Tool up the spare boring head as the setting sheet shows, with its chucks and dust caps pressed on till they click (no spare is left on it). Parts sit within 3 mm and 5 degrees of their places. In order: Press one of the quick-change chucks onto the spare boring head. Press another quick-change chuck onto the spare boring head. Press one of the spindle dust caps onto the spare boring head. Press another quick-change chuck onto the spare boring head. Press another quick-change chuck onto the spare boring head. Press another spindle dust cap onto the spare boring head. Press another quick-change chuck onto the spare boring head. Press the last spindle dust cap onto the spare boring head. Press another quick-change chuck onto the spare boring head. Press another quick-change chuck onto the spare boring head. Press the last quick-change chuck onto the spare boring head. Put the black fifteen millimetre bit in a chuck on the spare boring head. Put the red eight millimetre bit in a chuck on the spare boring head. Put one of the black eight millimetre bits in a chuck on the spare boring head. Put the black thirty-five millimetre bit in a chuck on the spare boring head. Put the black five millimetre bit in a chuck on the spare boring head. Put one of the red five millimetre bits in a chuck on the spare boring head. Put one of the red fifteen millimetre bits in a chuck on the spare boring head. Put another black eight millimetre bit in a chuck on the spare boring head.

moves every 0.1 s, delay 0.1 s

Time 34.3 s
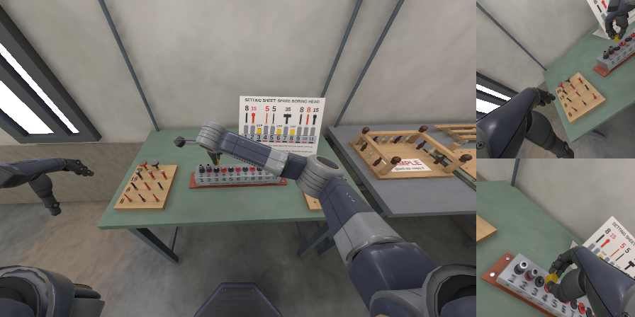C546 R476617363500600500496500600012t516533624i524559625m505560625r490543556l478542551e553582313 L390590308500600500500500400096t515512623i521394624m504394625r487393622l472396602e383598235 E500546

Rt500511497i499494498m500494498
hold
hold
hold
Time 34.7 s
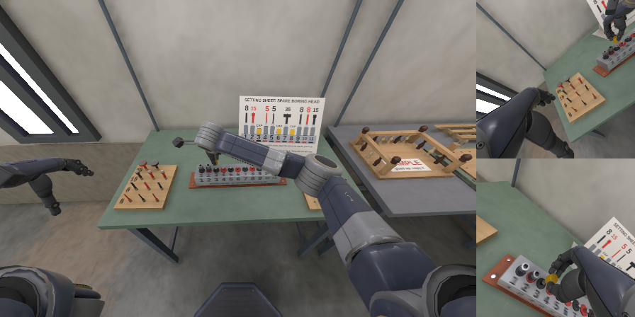C546 R475618363500600500496500600013t515532624i524559625m505561625r490543556l478542551e551581313 L390590308500600500500500400096t515512623i521394624m504394625r487393622l472396602e383598235 E500546

R502500499
hold
hold
hold
R501506499
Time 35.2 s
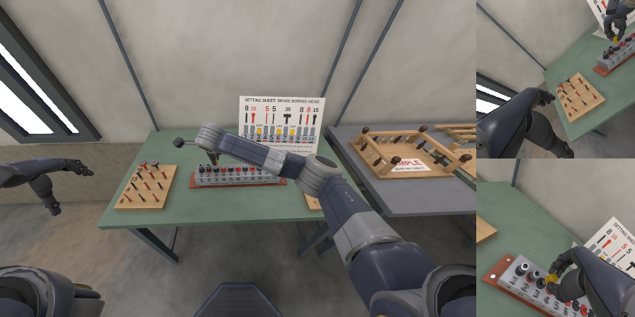C546 R475618363500600500496500600013t515532624i524559625m505561625r490543556l478542551e552581313 L390590308500600500500500400096t515512623i521394624m504394625r487393622l472396602e383598235 E500546

R501512499
R501512499
R501510499
R501508499
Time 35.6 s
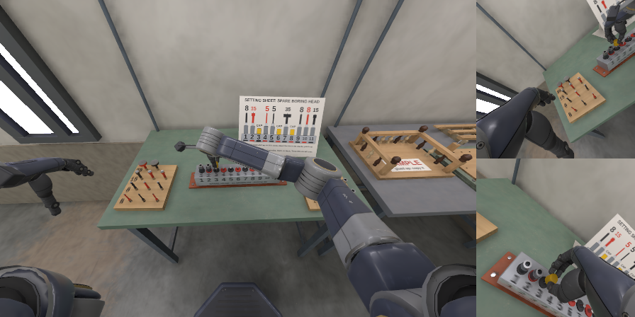C546 R475623363500600500496500600013t515532624i524559625m505561625r490543556l478542551e552584312 L390590308500600500500500400096t515512623i521394624m504394625r487393622l472396602e383598235 E500546

R501508498
R502509498
R502510499
R501511499
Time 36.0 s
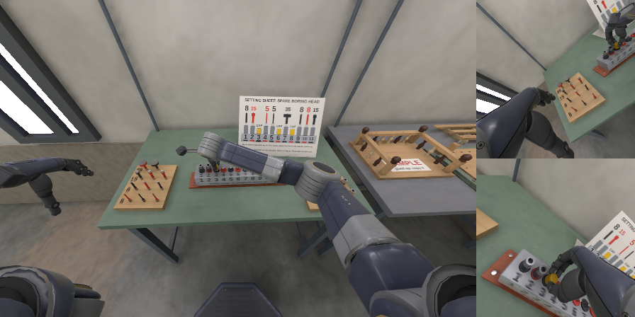C546 R475627363500600500496500600013t515532624i524559625m505561625r490543556l478542551e552586312 L390590308500600500500500400096t515512623i521394624m504394625r487393622l472396602e383598235 E500546

R501511499
R502510499t500515495i499494498m500493497
R502509499t500517494i499493498
Rt501519494i498492498m500492497
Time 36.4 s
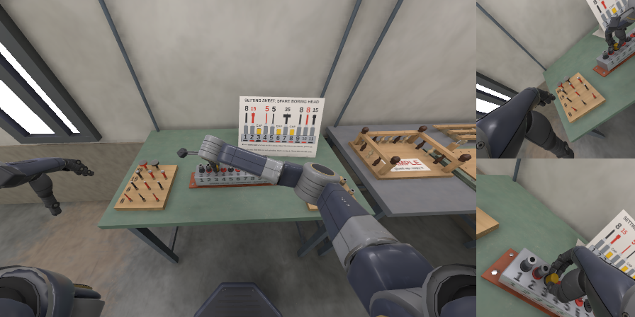C546 R475629364499600501495499600012t515532624i524559625m505560624r490543556l478542551e552587312 L390590309500600500500500400096t515512623i521394624m504394625r487393622l472396602e383598236 E500546

Ri498492497
R502507499t500514496i499494498m500494498
R502503499t500505498i500498499m500498499
R501499499t500499500i500501500m500501500
R501493499t500498500i500502500m500502500e499492503
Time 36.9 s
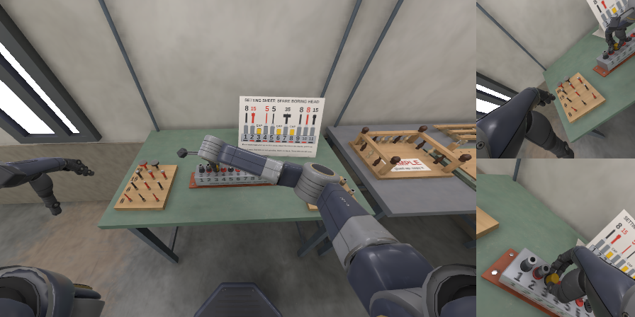C546 R475629364500600501495499600013t515531624i524558625m505560624r490543556l478542551e552587312 L390590309500600500500500400096t515512623i521394624m504394625r487393622l472396602e383598236 E500546

R503485498t500497500i500504500m500503500
R509475497500500500500t500497500i500504500m500504500
R516470495t500493500i500511500m500509500r500500503l500498504
R531478491m501508500r500499503l500499503
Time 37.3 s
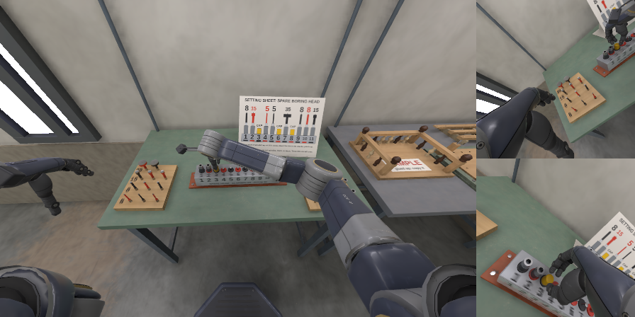C546 R477623363500600500496500600020t515528624i524562625m505563624r490543556l478542551e553584312 L390590308500600500500500400096t515512623i521394624m504394625r487393622l472396602e383598235 E500546

R546489488m501506501r500498507l501498505e541504494
R552497487r500499503l501499503e547508489
R553500487r500500502e546511484
R552502486r500500502l500500502e545511480
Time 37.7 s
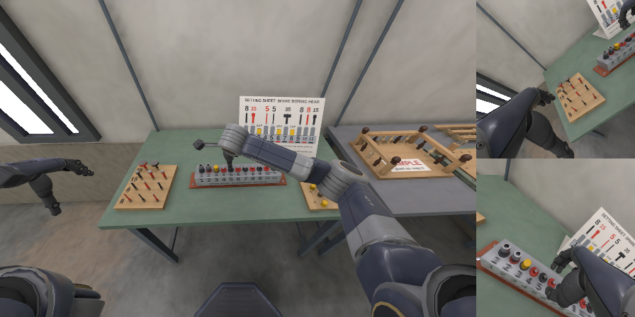C546 R494617359500600501496499600034t515522624i524572625m506572625r490541562l479539556e570585310 L390590308500600500500500400096t515512623i521394624m504394625r487393622l472396602e383598235 E500546

R552501486l500499502e544509477
R552501486l500500502e543509473
R552501487r500500502l500500502e540507470
R552501487
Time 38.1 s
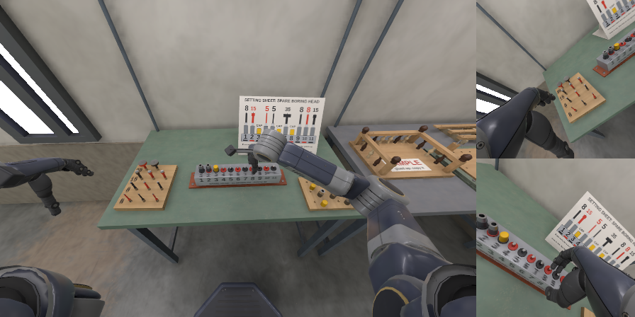C546 R517617353500600501496499600035t515522624i524572625m506572625r490541564l478539558e590590299 L390590308500600500500500400096t515512623i521394624m504394625r487393622l472396602e382598235 E500546

R552501487
R552501487r500499501e533507459
R552500487e530504457
R552500487e526505455
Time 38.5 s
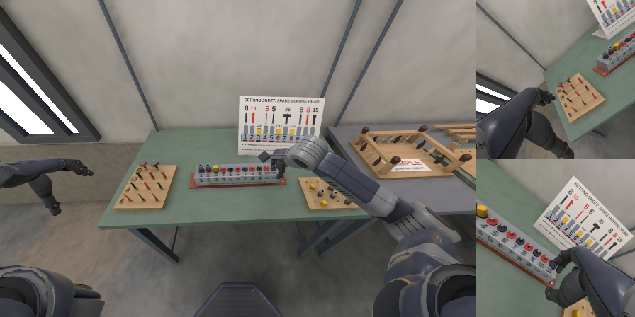C546 R540618347500600500495500600035t515522624i524572625m506572625r490541565l478539559e605594282 L390590308500600500500500400096t515512623i521394624m504394625r487393622l472396602e382598235 E500546

R552501487e521505454
R552501487e517504454
R552501487e513503455
R552501487500500500500e509502457
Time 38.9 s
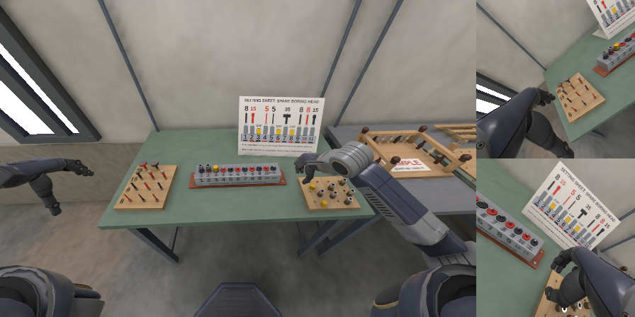C546 R563619342500600500495500600035t515522624i524572625m506572625r490540566l478539559e615596261 L390590308500600500500500400096t515512623i521394624m504394625r487393622l472396602e382598235 E500546

R552501487e506501460
R552501487e504500464
R552500487e501500468
R552501487e500499472
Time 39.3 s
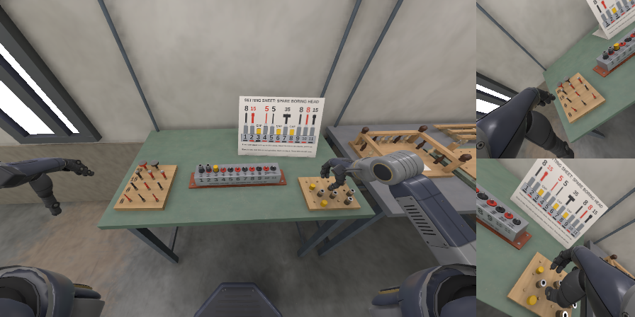C546 R587619336500600500495500600035t515522624i524572625m506572625r490540566l478539559e617596243 L390590309500600500500500400096t515512623i521394624m504394625r487393622l472396602e382598236 E500546

R549505487e499500476
R540513489e496505482
R528521493e493509487
R515522496e493509492
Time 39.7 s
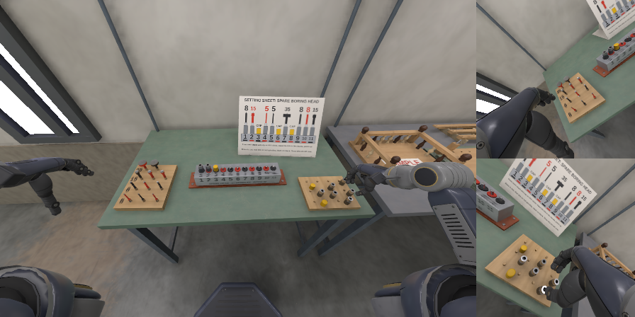C546 R607622331500600500495500600035t515522624i524572625m506572625r490540566l478539559e616597232 L390589309500600500500500400096t515512623i521394624m504394625r487393622l472396602e382598236 E500546

R505517498
R500509499
R500502499
hold
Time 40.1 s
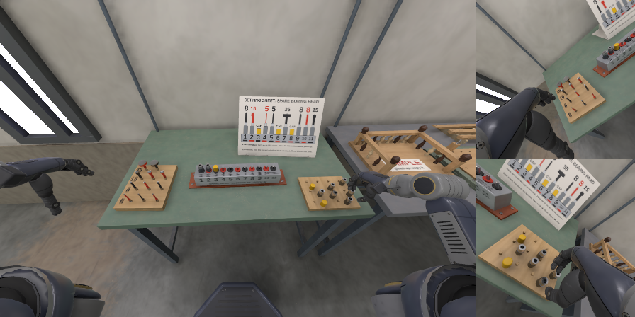C546 R611630330500600500495500600035t515522624i524572625m506572625r490540566l478539559e614600230 L390590309500600500500500400096t515512623i521394624m504394625r487393622l472396602e382598236 E500546

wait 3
R499499499
hold
R499500499
hold
